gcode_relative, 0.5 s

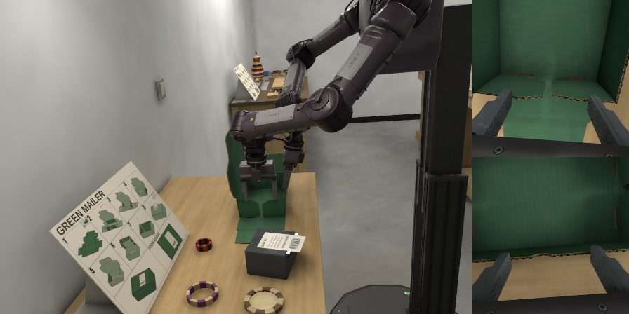R 395 -14 85, 26 0 -97, 2 -100 0, 88. L 471 117 85, -1 -3 -100, -100 -2 1, 84. Base. Camera 301 1274 639, 19 -92 -33, -98 -16 -11

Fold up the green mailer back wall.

T1 G91 G1 X4.6 Y-1.1 Z21.5 A-0.1 B-0.2 C-0.5 S49.8
T2 G91 G1 X-6.5 Y-0.4 Z-10.0 A-0.2 B-2.3 C0.2 S83.7
